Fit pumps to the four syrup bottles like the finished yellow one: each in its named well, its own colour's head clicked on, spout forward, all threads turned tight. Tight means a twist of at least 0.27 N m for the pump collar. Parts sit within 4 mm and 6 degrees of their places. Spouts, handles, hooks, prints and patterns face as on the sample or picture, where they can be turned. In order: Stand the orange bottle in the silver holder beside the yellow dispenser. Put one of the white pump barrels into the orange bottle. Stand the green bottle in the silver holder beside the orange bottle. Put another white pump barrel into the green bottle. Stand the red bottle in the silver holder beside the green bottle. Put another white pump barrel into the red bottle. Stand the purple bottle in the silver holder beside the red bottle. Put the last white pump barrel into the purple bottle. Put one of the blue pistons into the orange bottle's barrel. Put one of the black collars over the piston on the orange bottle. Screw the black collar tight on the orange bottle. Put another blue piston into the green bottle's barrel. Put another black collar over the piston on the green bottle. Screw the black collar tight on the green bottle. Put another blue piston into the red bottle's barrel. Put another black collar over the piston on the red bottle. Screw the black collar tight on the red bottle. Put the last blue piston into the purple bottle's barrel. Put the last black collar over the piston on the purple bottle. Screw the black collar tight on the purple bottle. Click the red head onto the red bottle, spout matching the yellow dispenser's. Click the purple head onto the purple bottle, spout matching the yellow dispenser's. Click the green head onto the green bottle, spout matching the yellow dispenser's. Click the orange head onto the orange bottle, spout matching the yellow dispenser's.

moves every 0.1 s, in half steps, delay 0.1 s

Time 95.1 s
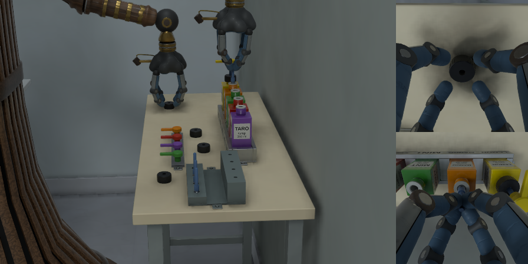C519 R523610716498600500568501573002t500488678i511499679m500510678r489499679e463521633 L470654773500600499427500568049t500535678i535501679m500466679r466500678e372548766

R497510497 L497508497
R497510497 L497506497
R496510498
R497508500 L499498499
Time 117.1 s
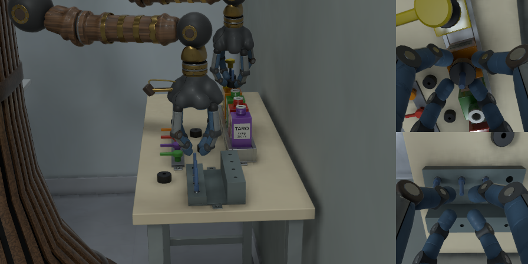C519 R494631597499600500568500573030t500475679i525500679m500525679r475500679e394551625 L523621716500598518580490558042t500532679i532501680m501470678r471500678e423544733

L499494501502408482500t500499500r499500501
L500496500501406483500r501500501
L499498501500406482500
L499498501500406482500
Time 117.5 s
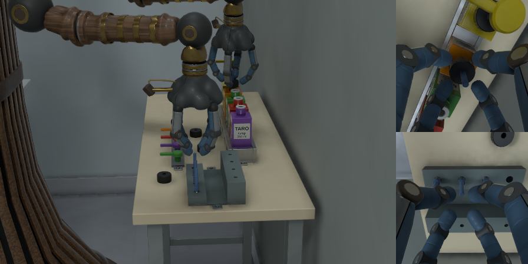C519 R494631597499600500568500573030t500475679i525500679m500525679r475500679e394551625 L523620716500598519521482596044t500532679i532501679m500468679r467500679e423544731

L497498503501406483500
L499498501501408483500
L497500500501408480500
L497500500501406480500
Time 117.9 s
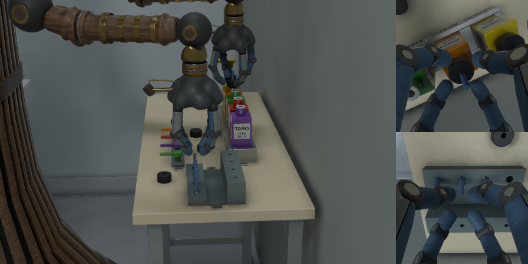C519 R494631597499600500568500573030t500475679i525500679m500525679r475500679e394551625 L523619716499598519450483585044t500532679i532501679m500468679r468500679e422544729

L499498501501406483500
L499498501501408483500
L499498501500408482500e501496483
L497500503500406482500
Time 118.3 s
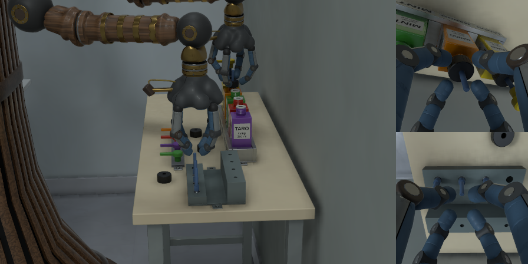C519 R494631597499600500568500573030t500475679i525500679m500525679r475500679e394551625 L523620716500598519405493531044t500532679i532501679m500468679r468500679e422544727

L497498500501406480500
L497498503501406480500
L499498501500408482500
L499500501501408483500
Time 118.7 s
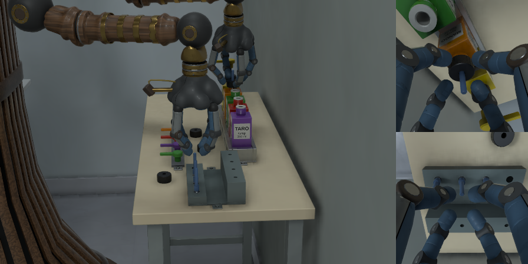C519 R494631597499600500568500573030t500475679i525500679m500525679r475500679e394551625 L523620716500598519408508461044t500532679i532501679m500468679r468500679e421544724

L499498501502406482500
L499498501501406480500
L497498500501408480500
L497498503501408480500
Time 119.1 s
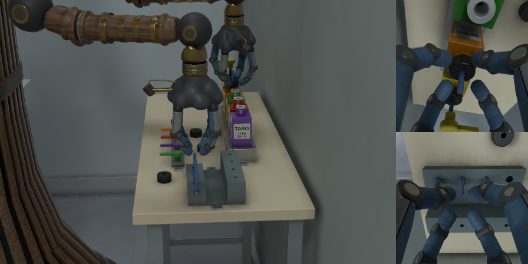C519 R494631597499600500568500573030t500475679i525500679m500525679r475500679e394551625 L523620716500598520467518407044t500532679i532501679m500468679r468500679e421543722

L499500501501406480500
L499504501500406482500
L499506501501408480500
L499510501501408480500
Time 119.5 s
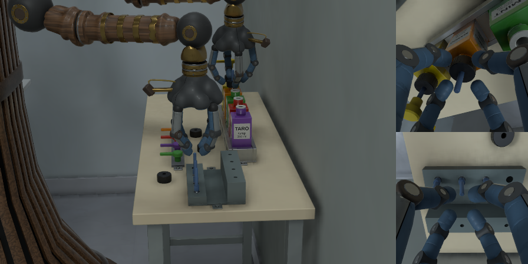C519 R494631597499600500568500573030t500475679i525500679m500525679r475500679e394551625 L523620716499598520530519406044t500532679i532501679m500468679r468500679e421543720

L496510501501418483500
L496504501499454490500
hold
hold
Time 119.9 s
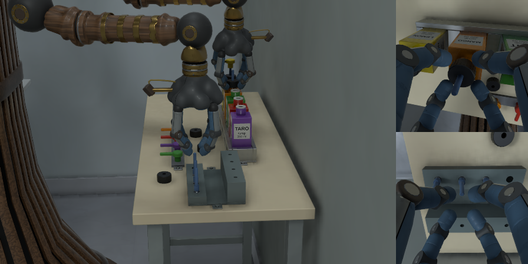C519 R494631597499600500568500573030t500475679i525500679m500525679r475500679e394551625 L523622716500598520576513437044t500532679i532501679m500468679r468500679e420543719

L499500501t500499500r502500500
Lt500495500i495499500m500504500r506500500
Lt500495500
Lt500495500m500504500r506500500
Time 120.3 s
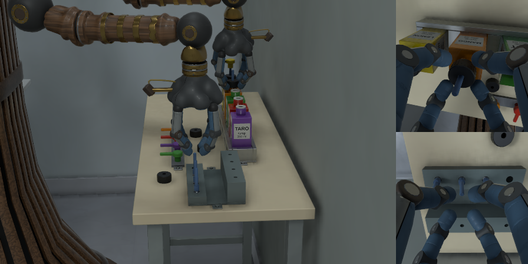C519 R494631597499600500568500573030t500475679i525500679m500525679r475500679e394551625 L523622716500598520576513437040t500529679i531500679m500470679r471500679e420543719

Lt500495500i495500500m500505500r503500500
Lt500500499i495500500r501500499
Lt500500499i498500500m499500500
Lt500495497i495500497m500506497r509500496
Lt500489496i490500494m500511494r515500494
